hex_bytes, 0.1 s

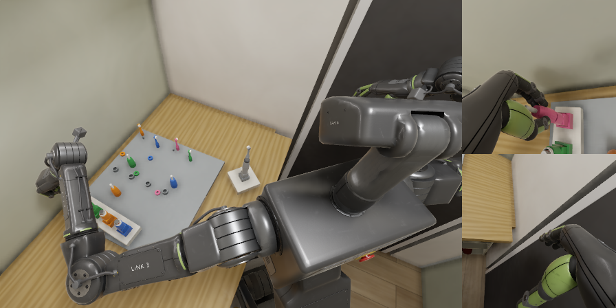R 459 497 536, 0 100 1, -57 0 82, 96, tips 15 -12 123, 21 106 124, 4 106 125, -13 107 122, -28 104 102. L -486 687 342, 0 100 -1, 100 0 6, 14, tips 15 -31 124, 23 -58 125, 6 -62 125, -10 -42 56, -22 -42 51. Base. Camera 848, 4 81 58, 100 -5 0

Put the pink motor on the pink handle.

8008008008008008000008008008008008008008008008008008008008008008008017FF80A800800800FFE800800800800800800800800800800800800800800800800800800
